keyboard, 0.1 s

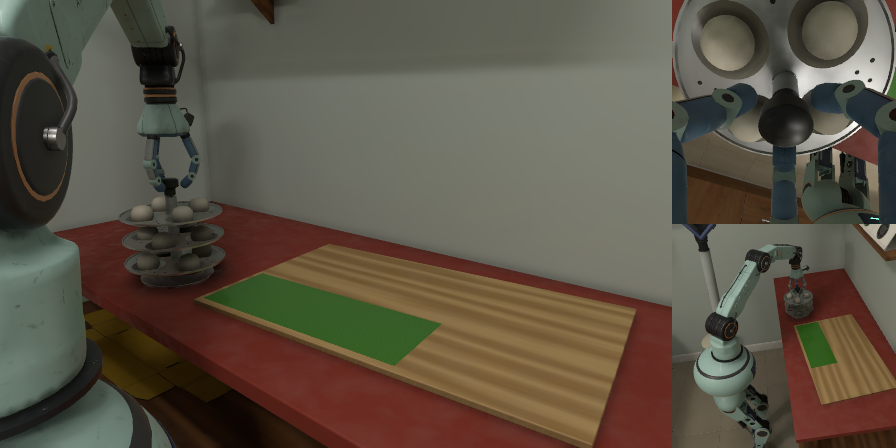R -329 167 950, 0 100 -1, 72 -1 -70, 42, tips 0 -29 146, 25 14 146, -25 15 146. Base. Camera 362, 0 26 97, 100 1 0

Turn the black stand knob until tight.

> q12
